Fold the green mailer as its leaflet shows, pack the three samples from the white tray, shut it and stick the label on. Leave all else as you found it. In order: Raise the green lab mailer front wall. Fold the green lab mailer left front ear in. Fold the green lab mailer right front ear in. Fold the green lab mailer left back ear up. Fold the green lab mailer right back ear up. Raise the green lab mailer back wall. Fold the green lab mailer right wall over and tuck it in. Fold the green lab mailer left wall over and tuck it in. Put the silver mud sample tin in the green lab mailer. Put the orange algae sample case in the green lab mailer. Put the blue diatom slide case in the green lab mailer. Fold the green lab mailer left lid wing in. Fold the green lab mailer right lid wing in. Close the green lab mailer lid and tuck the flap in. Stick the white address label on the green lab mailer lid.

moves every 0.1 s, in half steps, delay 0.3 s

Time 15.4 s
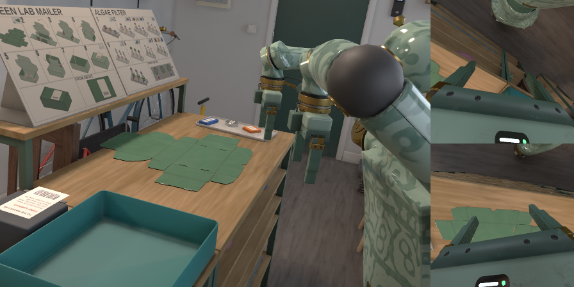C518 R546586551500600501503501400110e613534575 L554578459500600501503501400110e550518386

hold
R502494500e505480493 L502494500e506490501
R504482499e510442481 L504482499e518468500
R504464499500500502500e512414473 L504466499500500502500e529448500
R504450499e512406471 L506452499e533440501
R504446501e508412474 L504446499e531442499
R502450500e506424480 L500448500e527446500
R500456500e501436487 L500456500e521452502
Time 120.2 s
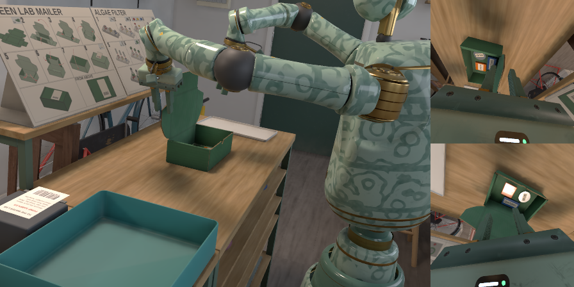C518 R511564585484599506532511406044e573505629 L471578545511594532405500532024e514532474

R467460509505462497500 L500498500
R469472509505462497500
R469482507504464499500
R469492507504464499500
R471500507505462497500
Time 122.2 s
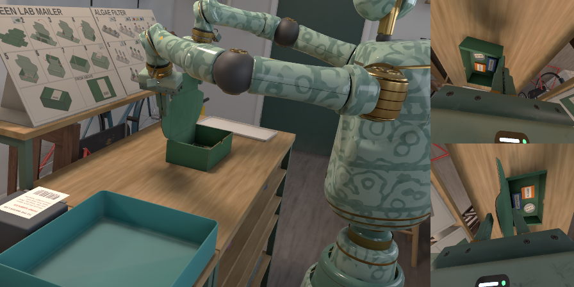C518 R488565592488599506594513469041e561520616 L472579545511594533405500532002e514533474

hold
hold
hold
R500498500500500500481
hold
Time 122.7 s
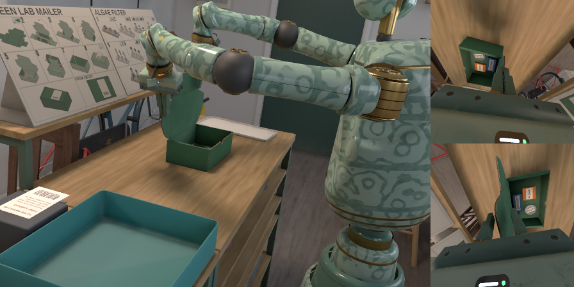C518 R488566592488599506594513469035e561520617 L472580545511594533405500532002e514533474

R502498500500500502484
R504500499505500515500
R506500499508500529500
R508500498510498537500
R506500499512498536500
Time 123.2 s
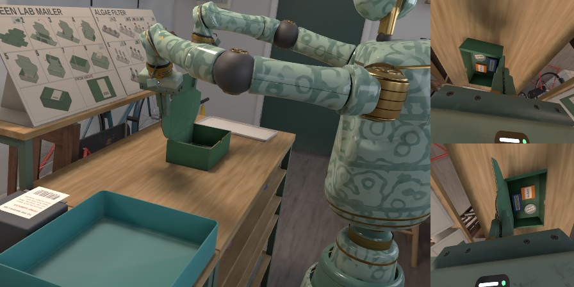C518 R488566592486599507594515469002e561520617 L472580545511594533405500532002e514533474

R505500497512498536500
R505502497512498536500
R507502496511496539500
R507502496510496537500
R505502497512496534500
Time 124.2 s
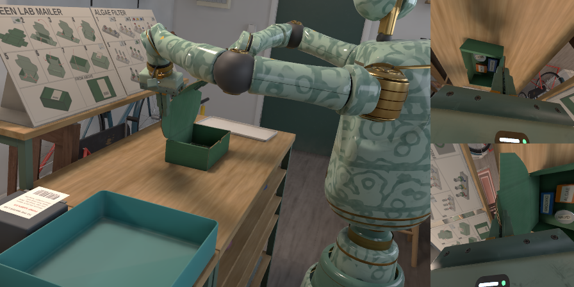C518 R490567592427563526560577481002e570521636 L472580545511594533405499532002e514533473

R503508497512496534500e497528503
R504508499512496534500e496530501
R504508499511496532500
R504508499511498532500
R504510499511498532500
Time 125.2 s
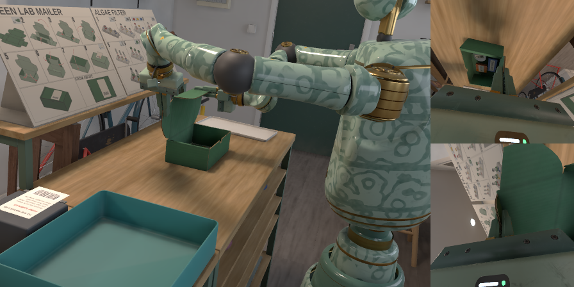C518 R491568591405502533502600501002e568540635 L472580545511594533405499532002e514533473

R500502502491498467510
R500500502487498462506
R500494502488500464500
R502494500489500461500
R502494500489500461511e509452504
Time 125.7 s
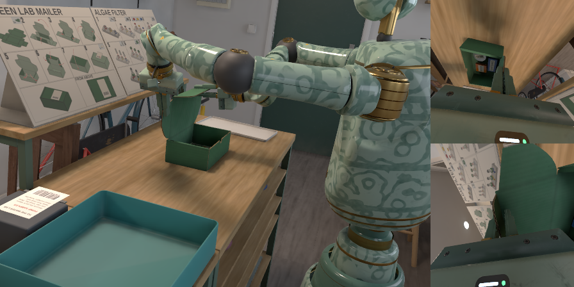C518 R490568591407521531520598495011e569533636 L472580545511594533405500532002e514533474

R502492502487500462500
R504490509488500466514
R513490530492500473500
R521494551494500481500
R524494562490500484500
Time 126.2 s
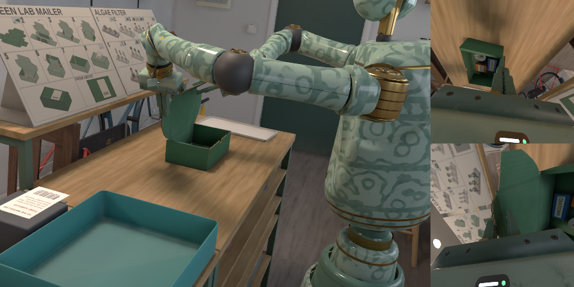C518 R491567592420554528551584485030e571522637 L472580545511594533405500532002e514533474

R521494565486498483500
R515492558483496477500
R511490551479494472500
R507490539477494468500
R505494530477494468500
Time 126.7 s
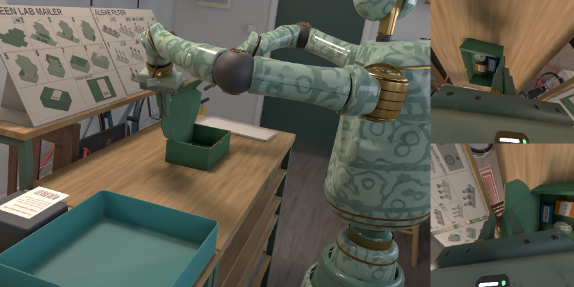C518 R495566606430568521564573478030e580521646 L472579545511594533405500532002e514533474

R505498521477494470500
R504502518477494470500
R501508514477496468500
R498510509477496468500
R497512505477494468500
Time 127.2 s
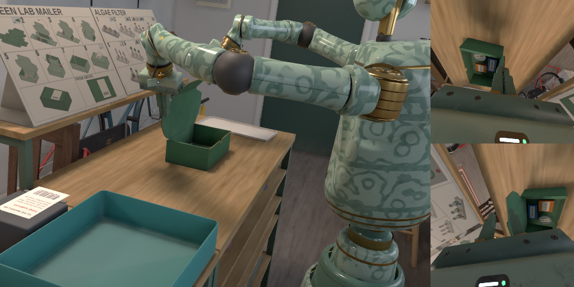C518 R497565615454589499584544469030e585521651 L472580545511594533405500532002e514533474

R497512503477494470500
R497510503479496472500
R498510500482496475500
R500506500488496482500
R502502500492498492500
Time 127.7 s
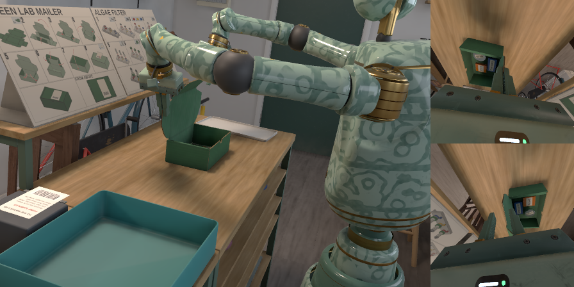C518 R496568617480595478594512467030e577524644 L472580545511594533405500532002e514533474

R502500500497500497500
hold
hold
hold
R498518492500500502497
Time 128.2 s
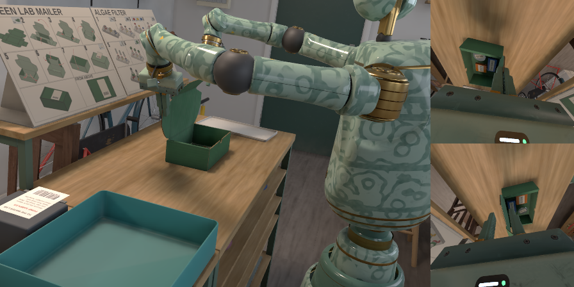C518 R496569616489595471595501469030e573525640 L472579545511594533405500532002e514533474

R497538484500502502500
R496548480
R494544483500502502500
R497528488
hold
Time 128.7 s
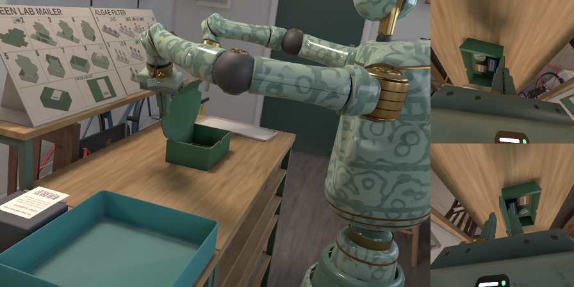C518 R495575614489595471595502468027e572528640 L472580545511594533405500532002e514533474

hold
R502498500498500500496
Re500492500
hold
hold
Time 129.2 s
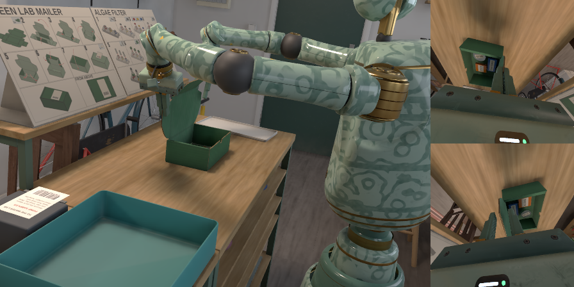C518 R494579613488595471594502467023e572530640 L472580545511594533405500532002e514533474

hold
R502498500500500500488
hold
hold
hold
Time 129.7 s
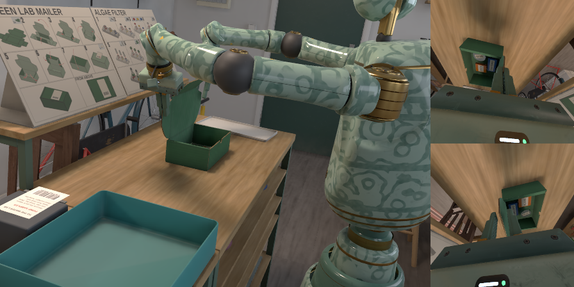C518 R494579613488595471594502467011e572529640 L472580545511594533405500532002e514533474

R503500497500508502489 L506500499500492502500
R511500495501524504500 L512500499501476506500
R517500492501536506500 L520502500501464506500
R516500490501538506500 L521502502503462505500
R516500488499538504500 L521502502503460503500
R513500487499540504500 L521504502502460502500
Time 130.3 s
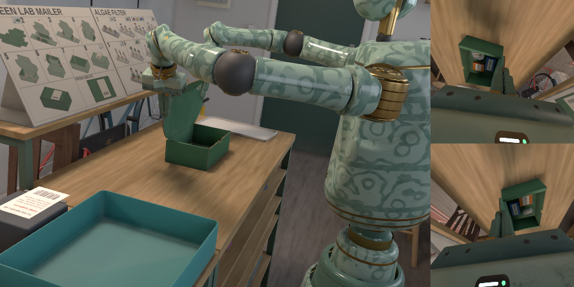C518 R496579612483595473590504457002e574529643 L473580545504594534402497521002e515533470

R513500487499540504500 L523504503502460502500
R513500485497538505500 L523504503504460501500e506480480
R513502485497538505500 L521504503504462499500
R513502483497538505500 L520504506504462499500
R511502483497538505500 L520504506504462499500
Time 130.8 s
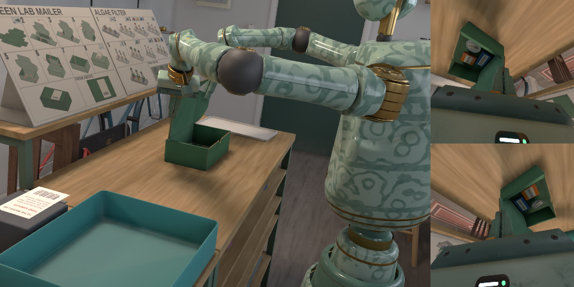C518 R500579610470593481569508428002e581525649 L478580545487592536402493484002e516530460

R510502481497538505500 L520504508504462499500
R508502482497538505500e498472490 L518504508504462499500
R508502482497538505500 L518504508504460499500
R508502482497536505500 L518504508506462499500
R506502480497536505500 L517504511506462501500
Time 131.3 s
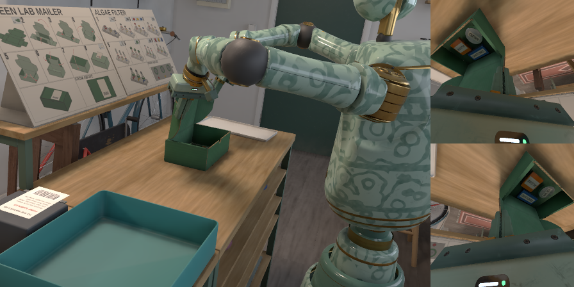C518 R503580606460591492538509408002e584521650 L482580546473590533414493450002e517526458

R504502481495538505500 L517504511506462501500
R504504481495538503500 L515504511506462499500
R502504481495536503500 L513504513508462498500
R502504481495538505500 L513504513508462500500
R502504481495538505500 L513506513508462500500
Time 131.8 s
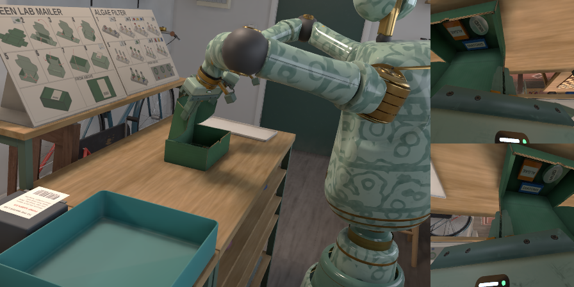C518 R504580602454588506499506400002e581513645 L486581549460588525441496420002e517520464

R502506481495536503500 L511506512508462498500
R506510482498528511500 L514510507510470506500
R515518484503514524500 L520518500511484520500
R522524489509504531500 L523524495513494530500
R523526491512498534500 L523526493512500534500
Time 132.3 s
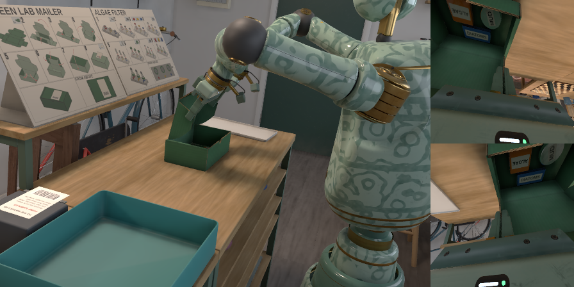C518 R505581598451585519466501406002e577509638 L489582552450585517471501404002e517517472

R521528491512496534500 L521526493510502535500
R519528494511496532500e485554507 L519526494510504535500
R515522495510496525500e489560513 L516520497508504527500e492542510
R509514496505496513500e495548513 L510510500505502515500e494540501
R503506495501498506500e500526508 L504504501502502508500e495528497
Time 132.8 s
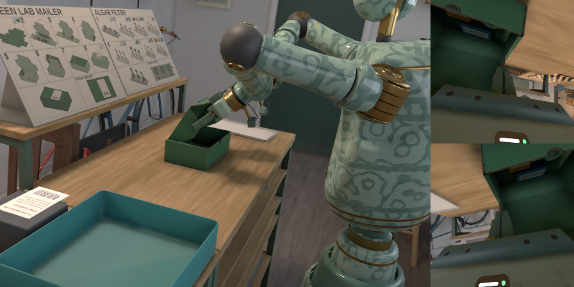C518 R510588596427563527466500406002e574515638 L495589550426563524471503404002e516522474

L500498502500502502500
hold
hold
hold
L500498502500500500514
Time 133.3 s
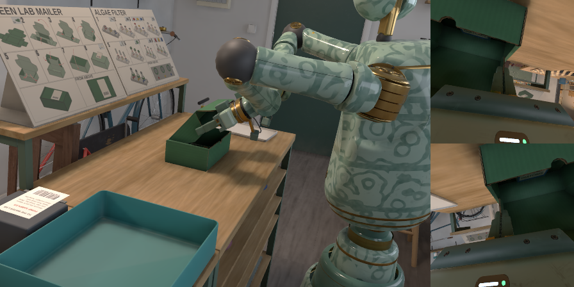C518 R512589596423557528466500406002e573521639 L496590549422557526471503404002e515528474

hold
hold
hold
L504494499
L525480492
L543466482498504500503
